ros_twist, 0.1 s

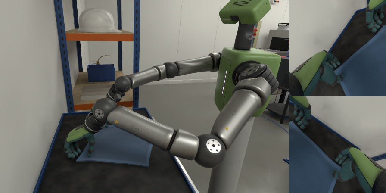R 675 198 20, 0 0 -100, 98 21 0, 32, tips 15 23 124, 21 71 125, 4 70 125, -12 71 122, -27 73 109. L 669 403 19, 0 0 -100, -99 13 0, 33, tips 15 -23 124, 21 -70 125, 4 -70 125, -12 -71 122, -27 -73 109. Camera 381 948 464, 11 -93 -35, -99 -13 3

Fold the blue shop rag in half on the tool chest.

right_twist: {linear: {x: 0.002, y: -0.006, z: -0.020}, angular: {x: 0.00, y: 0.00, z: 0.00}}
right_gripper: {position: 0.031}
right_thumb: {thumb_x: 0.000, thumb_y: 0.010, thumb_z: 0.000}
right_index: {index_x: 0.000, index_y: 0.000, index_z: 0.000}
right_middle: {middle_x: 0.000, middle_y: -0.009, middle_z: 0.000}
right_ring: {ring_x: 0.000, ring_y: -0.009, ring_z: 0.000}
right_little: {little_x: 0.000, little_y: 0.000, little_z: 0.000}
left_twist: {linear: {x: -0.003, y: 0.002, z: -0.016}, angular: {x: 0.00, y: 0.00, z: 0.00}}
left_gripper: {position: 0.032}
left_thumb: {thumb_x: -0.001, thumb_y: -0.010, thumb_z: 0.000}
left_index: {index_x: 0.000, index_y: 0.000, index_z: 0.000}
left_middle: {middle_x: 0.000, middle_y: 0.000, middle_z: 0.000}
left_ring: {ring_x: 0.000, ring_y: 0.017, ring_z: 0.000}
left_little: {little_x: 0.000, little_y: 0.000, little_z: 0.000}
